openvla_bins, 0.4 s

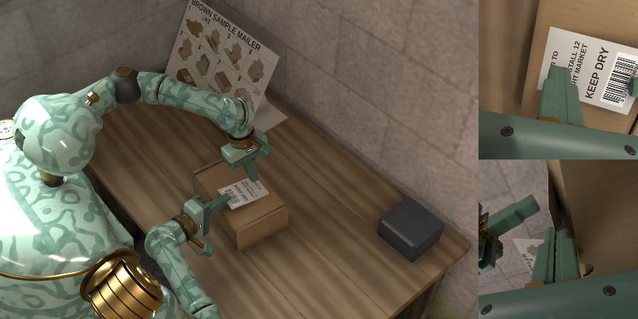R -37 104 1504, 71 -45 54, -7 71 70, 0. L 36 44 1517, 22 73 64, -85 47 -25, 0. Base. Camera 1283, -4 -67 -74

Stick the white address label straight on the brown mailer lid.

128 129 129 128 128 128 0 129 141 142 128 128 128 0 128 128 128
